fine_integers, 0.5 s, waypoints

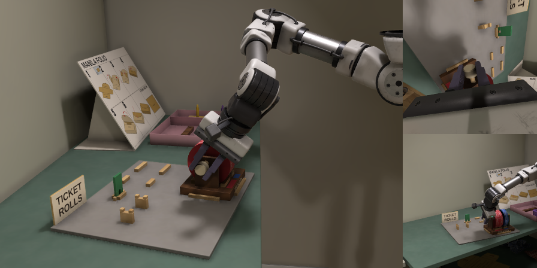R 641 264 87, 56 -3 -83, 83 4 56, 26. Camera 332 1039 429, 35 -89 -30, -93 -36 -2
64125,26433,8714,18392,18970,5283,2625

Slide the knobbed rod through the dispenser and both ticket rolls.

64186,26071,8488,16905,17279,7193,1932
